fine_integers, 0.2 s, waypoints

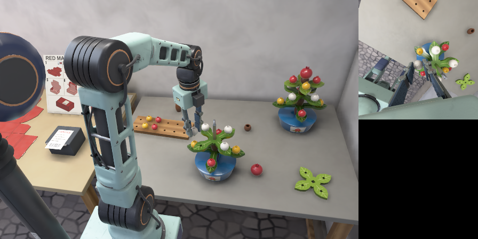R 396 -98 232, 1 0 -100, 74 -68 1, 28. Base. Camera -312 -261 890, 73 22 -64, 20 -97 -10
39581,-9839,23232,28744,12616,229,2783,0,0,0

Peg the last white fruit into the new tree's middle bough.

37912,-11967,22971,28724,12606,92,2025,-16,-6,0
